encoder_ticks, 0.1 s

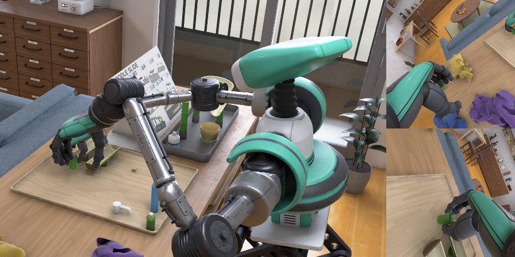R joints 92 10 -87 58 57 -56 20, 694 9 82, 14 -21 -97, 85 53 1, 20, tips 16 27 124, 24 63 125, 6 60 125, -10 41 62, -21 40 55. L joints 88 84 -36 111 88 -97 25, 433 388 370, 0 -1 -100, -100 -1 0, 50, tips 15 -14 124, 21 -79 126, 4 -80 125, -12 -80 122, -27 -82 109. Torso joints 215. Base. Camera -63 1220 975, 25 -84 -47, -94 -33 9
3090,2161,1054,2711,2694,1413,2278,20,16,27,124,24,63,125,6,60,125,-10,41,62,-21,40,55,3049,3006,1644,3308,3051,940,2331,50,15,-14,124,21,-79,126,4,-80,125,-12,-80,122,-27,-82,109,215,0,0,2048

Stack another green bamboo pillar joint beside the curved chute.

3137,2178,1093,2738,2726,1349,2251,5,16,39,121,23,57,124,6,54,123,-10,41,60,-21,39,54,3049,3005,1644,3308,3050,939,2331,51,15,-13,124,21,-79,126,4,-80,125,-12,-80,122,-27,-82,109,215,0,0,2048
